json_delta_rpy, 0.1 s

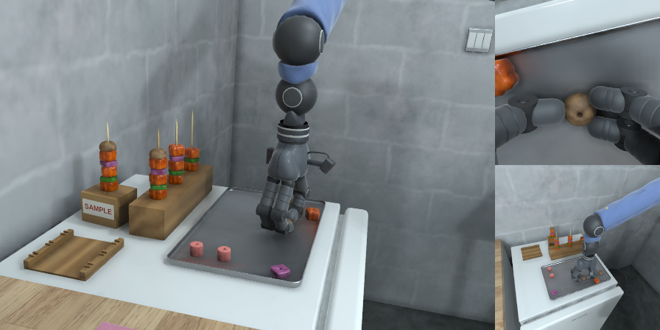R 622 -194 6, 0 0 -100, 42 91 0, 19, tips 0 -22 158, 15 20 160, -15 20 160. Base. Camera 625 708 419, 8 -95 -31, -99 -11 6

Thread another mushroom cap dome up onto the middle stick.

{"arm": {"grip": 0.11, "thumb": {"thumb_x": 0.0, "thumb_y": 1.8, "thumb_z": 0.0}, "index": {"index_x": 0.0, "index_y": -1.4, "index_z": -0.9}, "middle": {"middle_x": 0.0, "middle_y": -1.1, "middle_z": 0.0}}}
